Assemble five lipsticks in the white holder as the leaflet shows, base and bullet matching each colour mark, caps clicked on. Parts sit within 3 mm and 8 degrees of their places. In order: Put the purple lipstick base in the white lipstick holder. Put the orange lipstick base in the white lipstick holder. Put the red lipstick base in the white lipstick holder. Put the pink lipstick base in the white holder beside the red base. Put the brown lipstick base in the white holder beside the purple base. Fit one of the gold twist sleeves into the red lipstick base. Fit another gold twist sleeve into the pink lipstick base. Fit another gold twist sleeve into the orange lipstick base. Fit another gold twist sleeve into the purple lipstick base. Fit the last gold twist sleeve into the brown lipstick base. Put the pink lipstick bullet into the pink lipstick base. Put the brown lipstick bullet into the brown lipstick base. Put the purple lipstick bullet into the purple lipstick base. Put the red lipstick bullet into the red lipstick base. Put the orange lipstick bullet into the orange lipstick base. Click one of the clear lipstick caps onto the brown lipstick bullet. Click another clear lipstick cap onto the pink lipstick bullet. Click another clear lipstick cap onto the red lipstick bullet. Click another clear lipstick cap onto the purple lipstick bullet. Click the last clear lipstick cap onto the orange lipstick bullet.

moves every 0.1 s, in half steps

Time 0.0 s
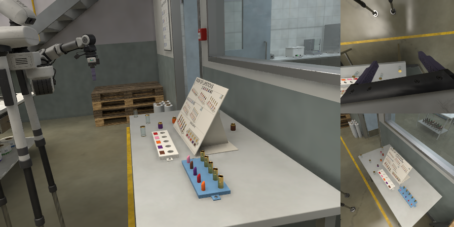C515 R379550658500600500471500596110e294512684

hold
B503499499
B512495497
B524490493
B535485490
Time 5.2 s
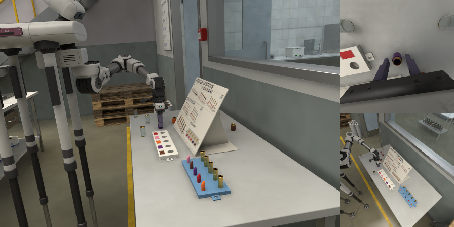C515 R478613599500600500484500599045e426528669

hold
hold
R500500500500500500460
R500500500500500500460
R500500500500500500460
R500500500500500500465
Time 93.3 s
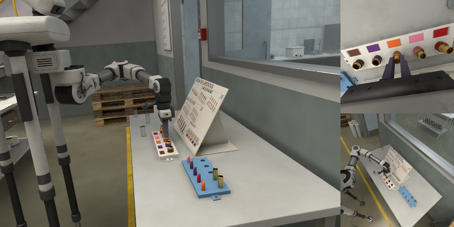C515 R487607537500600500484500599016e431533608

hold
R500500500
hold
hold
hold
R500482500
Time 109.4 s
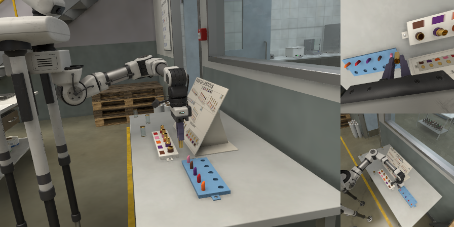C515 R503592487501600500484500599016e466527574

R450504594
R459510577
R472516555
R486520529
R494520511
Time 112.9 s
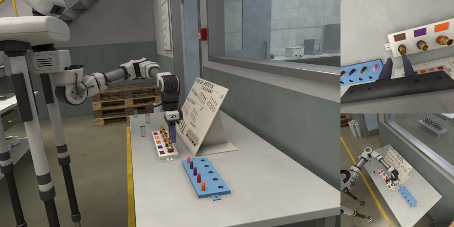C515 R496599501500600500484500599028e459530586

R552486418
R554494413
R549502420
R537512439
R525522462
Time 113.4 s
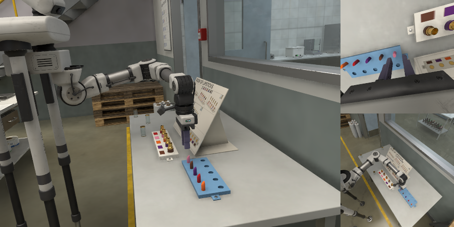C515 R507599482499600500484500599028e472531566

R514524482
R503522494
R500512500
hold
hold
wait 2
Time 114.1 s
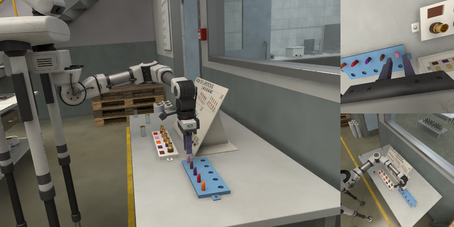C515 R509603480500600500484500599028e473534564

R500506500
R500514500
R500522500
R500526500
R500528500
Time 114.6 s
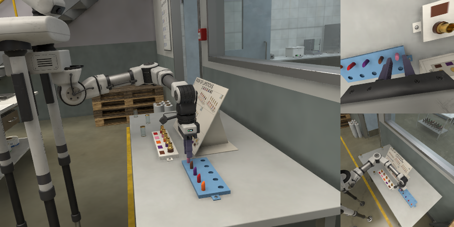C515 R509608480500600500484500599028e473536564

R500526500
R500518500
R500510500
R500504500
R500502500
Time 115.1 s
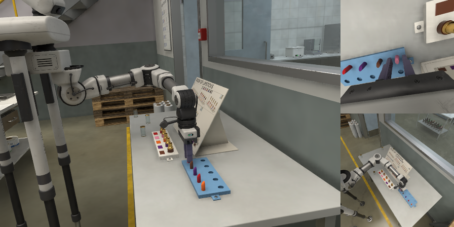C515 R509611480500600500484500599028e474538564

R500500500500500500482
hold
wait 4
R500500500500500500497
hold
hold
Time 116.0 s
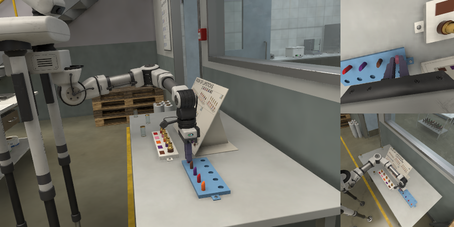C515 R509611480500600500484500599011e474538564

R500486500
R498472504
R493462522
R484460545
R475462571
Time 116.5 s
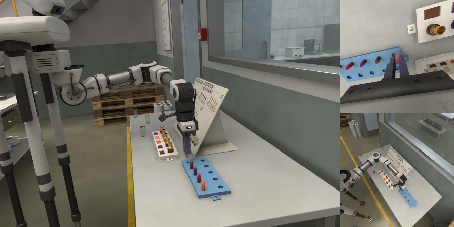C515 R507604485500600500484500599011e471534568

R470468589
R468474599
R467478600
R465482602
R465484602
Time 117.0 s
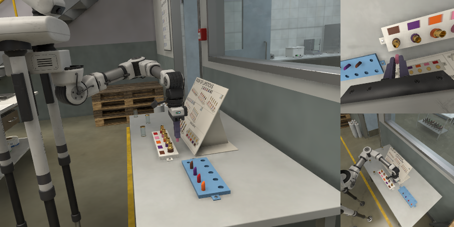C515 R500598507500600500484500599011e455529590

R465484602
R467484600
R465488602
R465490602
R467492598
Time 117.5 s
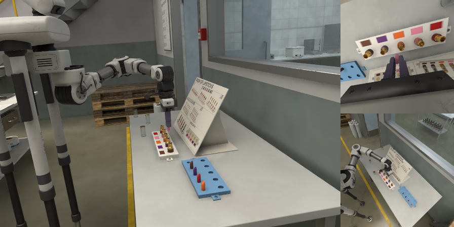C515 R490594536500600499484501599011e431528606

R470496589
R475502571
R483510550
R492516526
R497518508
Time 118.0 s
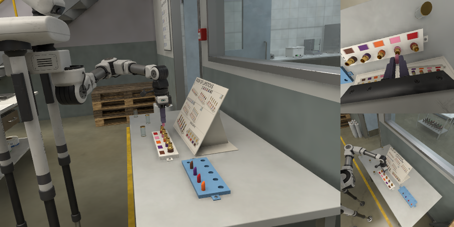C515 R485594552500600500484500599011e416529613

R500512500
hold
hold
R500500500
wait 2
R500504500
R500510500
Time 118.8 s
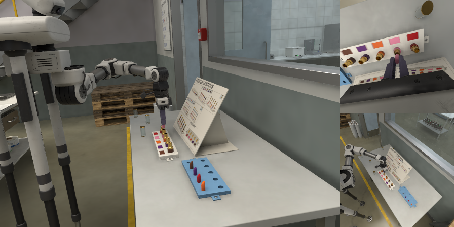C515 R485597553500600500484500599011e416530613

R500516500
R500520500
R500522500
R500522500
R500516500
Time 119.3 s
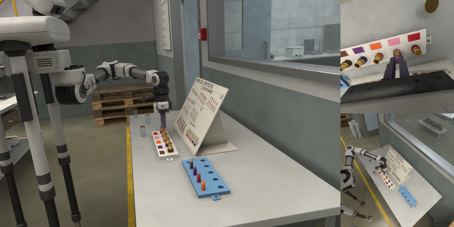C515 R485602553500600500484500599011e417532613

R500510500
hold
hold
R500502500500500500517
hold
hold
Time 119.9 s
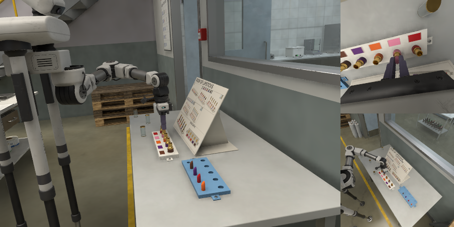C515 R485603553500600500484500599011e417533613

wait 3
R500500500
hold
hold
R500482500
R500464497
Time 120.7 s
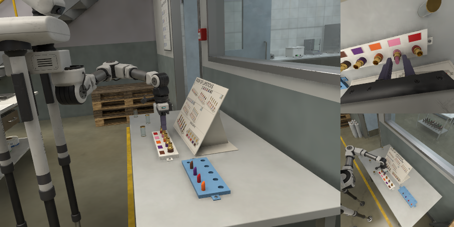C515 R485602553500600500484500599028e417533613

R505456482
R512460462
R522472434
R528484409
R532494395
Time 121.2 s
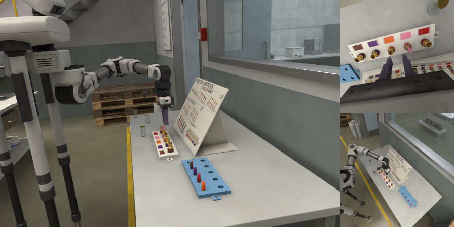C515 R488593540500600500484500599028e428528608

R533498394
R533502394
R533506394
R533508394
R533506394
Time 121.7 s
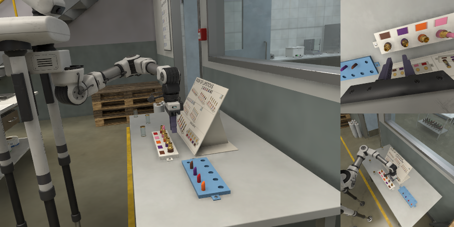C515 R497594512500600500484500599028e452527591

R533506394
R533508394
R533510394
R532510395
R530512400
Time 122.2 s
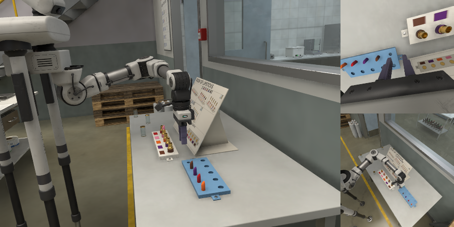C515 R506596484499600500484500599028e470529568

R529514407
R523520428
R515524451
R508524476
R503520492
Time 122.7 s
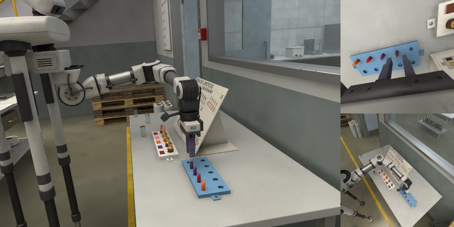C515 R510601468500600500484500599028e477533552

R500512500
hold
hold
R500500500
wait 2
R500506500
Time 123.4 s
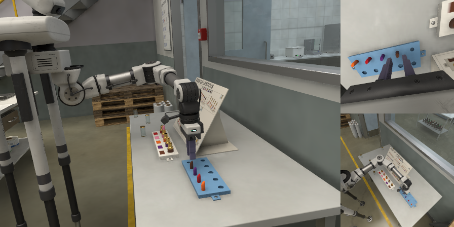C515 R511603468500600500484500599028e477534552

R499514501
R499522501
R501526501
R500528500
R500526500
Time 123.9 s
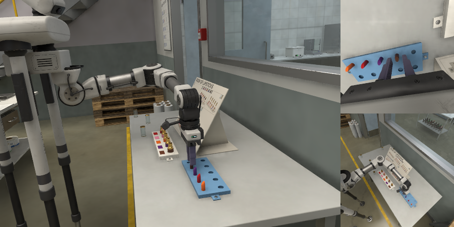C515 R511608468500600500484500599028e478536552

R500520500
R500510500
R500504500
hold
R500500500500500500481
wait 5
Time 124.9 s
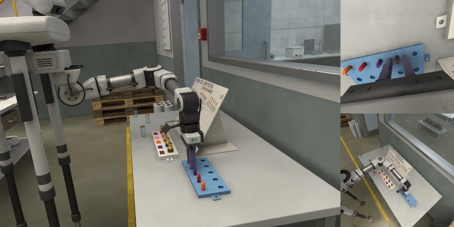C515 R510611468500600500484500599028e478538552

hold
hold
hold
hold
R500486500
R498472504
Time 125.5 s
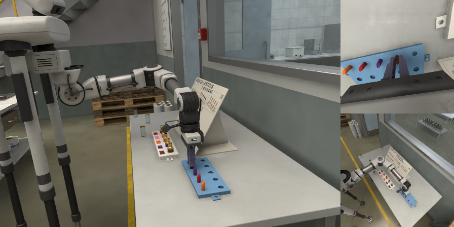C515 R510610468500600500484500599011e478537552

R489460524
R478458547
R467458571
R461460584
R454464593
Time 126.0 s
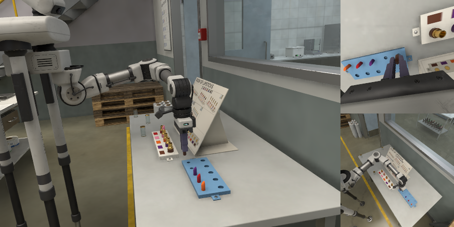C515 R505601479500600500484500599011e471530566

R454468593
R454474593
R458480587
R466492569
R476504548
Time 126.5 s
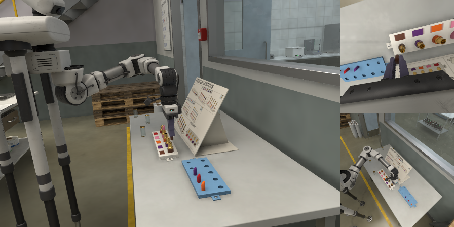C515 R493594504500600500484501599011e456526587

R489514524
R497518508
R500514500
R500506500
hold
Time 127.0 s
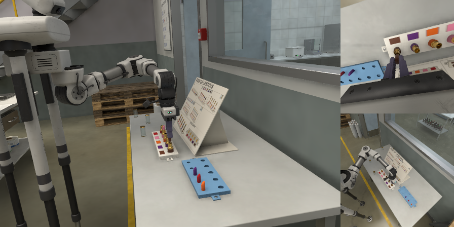C515 R492597507500600500484500599011e454527589

hold
hold
R500504500
R500508500
R500514500
R500518500
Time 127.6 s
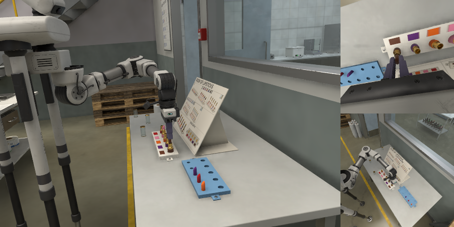C515 R492599507500600500484500599011e454528589

R500522500
R500522500
R500516500
R500510500
hold
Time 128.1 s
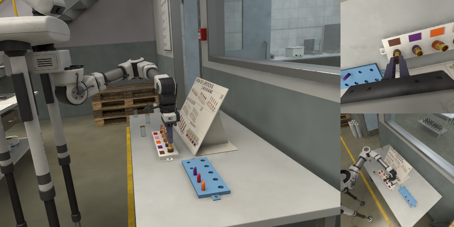C515 R492603507500600500484500599011e455530589

hold
R500502500500500500517
hold
hold
hold
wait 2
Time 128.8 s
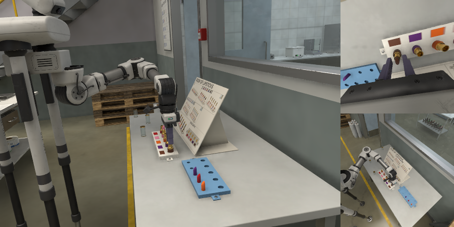C515 R492603507500600500484500599028e455530589

hold
hold
R500482500
R502462496
R508454482
R515460462
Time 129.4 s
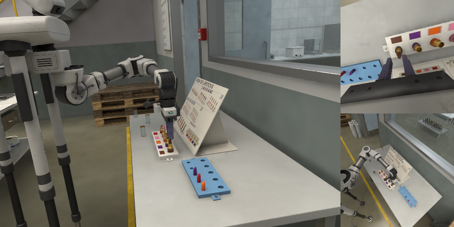C515 R493596504500600500484500599028e455527588

R526474433
R537486410
R542498397
R543506396
R542510394
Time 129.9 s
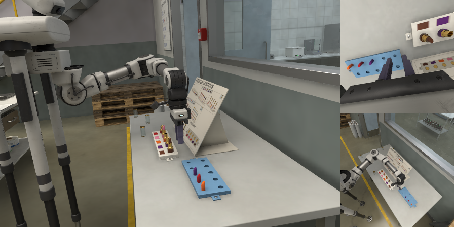C515 R503594480500600500484500599028e470527568

R542514394
R540518399
R540520407
R532524428
R521528451
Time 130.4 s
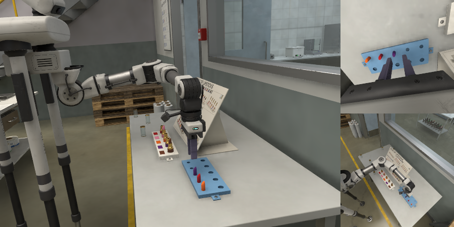C515 R512599457499600500484500599028e479532543

R511526476
R505522493
R500514500
hold
hold
hold
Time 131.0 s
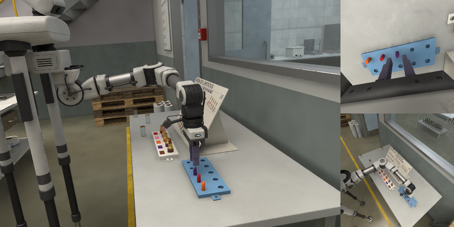C515 R512603455500600500484500599028e480534540

hold
R501506501
R501514501
R501522501
R500526500
R500528500
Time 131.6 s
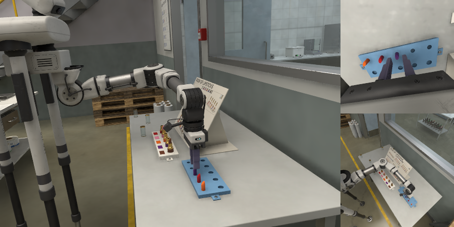C515 R513606456500600500484500599028e480536540

R500528500
R500520500
R500510500
R500504500
hold
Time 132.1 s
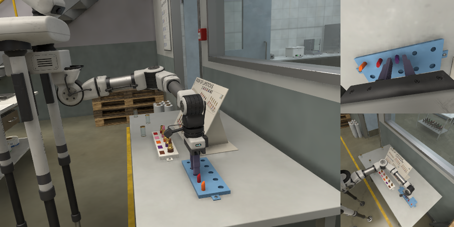C515 R513611456500600500484500599028e480538540

R500500500500500500481
hold
hold
hold
hold
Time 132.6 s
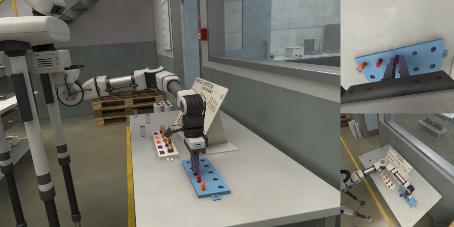C515 R513611455500600500484500599011e480538540

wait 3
R500488500
R498472504
R493460520
R487454539
R477456564
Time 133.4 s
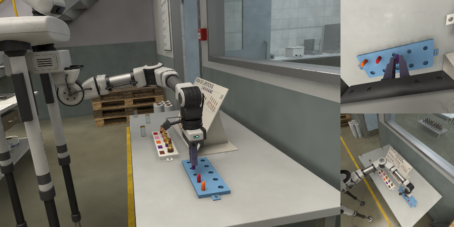C515 R511604459500600500484500599011e479534545

R470460584
R467464592
R467468595
R466472596
R467474598
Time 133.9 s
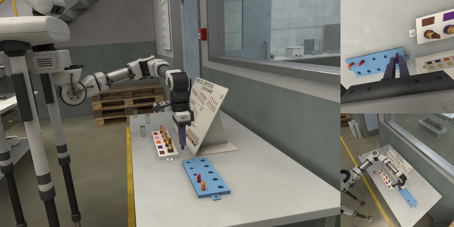C515 R504595480500600500484501599011e470527568

R467476598501500501500
R464478597
R464482597
R465488599
R467498595
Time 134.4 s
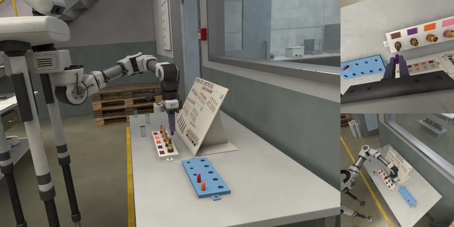C515 R494589508500600500484500599011e453524590

R470510584
R480522559
R488532535
R495530513
R498524504
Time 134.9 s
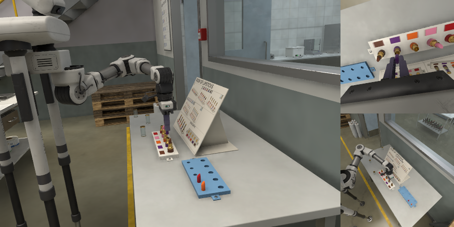C515 R489595522500600500484500599011e442527600

R500512500
hold
hold
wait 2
R500504500
R501508499
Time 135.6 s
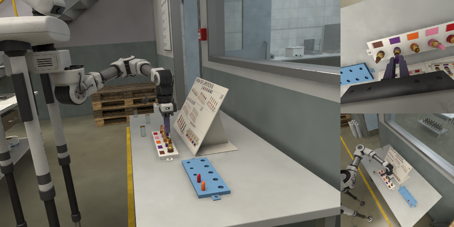C515 R489597522500600500484500599011e443528600

R501516499
R500520500
R500522500
R500520500
R500516500
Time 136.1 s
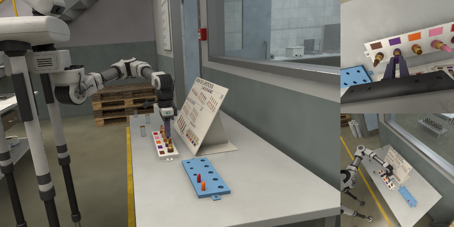C515 R490601522500600500484500599011e443530600

R500510500
hold
R500502500
hold
hold
R500502500500500500517
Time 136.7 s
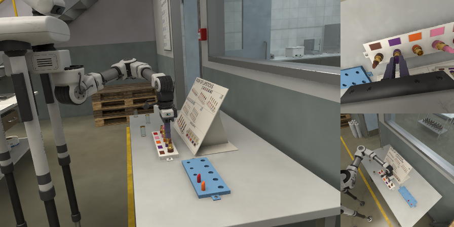C515 R490603522500600500484500599011e444531600

hold
hold
hold
hold
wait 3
R500480500
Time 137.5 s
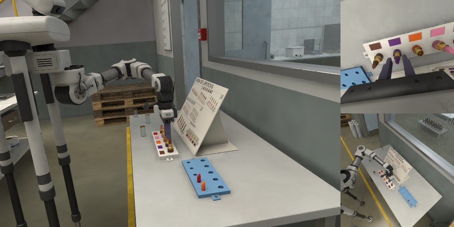C515 R490603522500600500484500599028e444531600

R502462496
R507454480
R513460455
R525474426
R533486402
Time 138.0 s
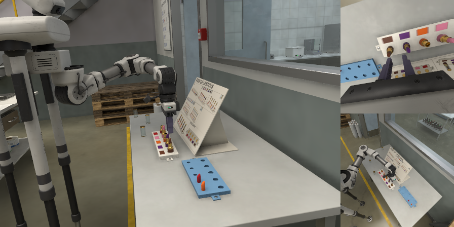C515 R493593511500600500484500599028e450526593

R535496390
R534502388
R535506390
R535508390
R537508389
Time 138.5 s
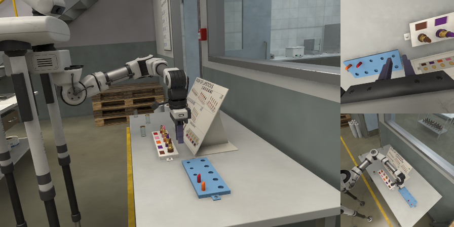C515 R502594481499600500484499599028e469527569

R535508390
R535510390
R536510391
R536514394
R533518400
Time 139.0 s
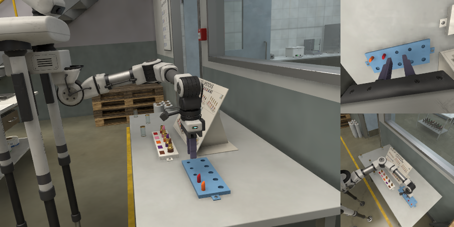C515 R511597453499600501484499599028e479531541

R527522419
R520524444
R511526474
R505522490
R503514500
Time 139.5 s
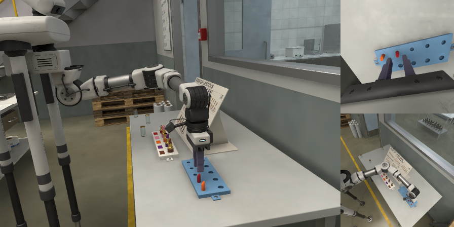C515 R515602443500600500484500599028e481535527

hold
hold
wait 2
R499506501
R499514501
R499522501
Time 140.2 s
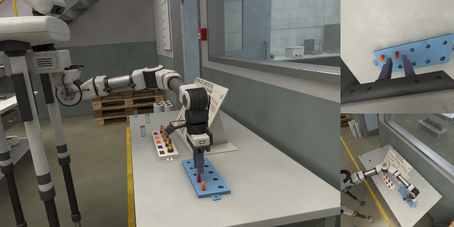C515 R515604443500600500484500599028e481536528

R500526500
R500526500
R500526500
R500520500
R500512500
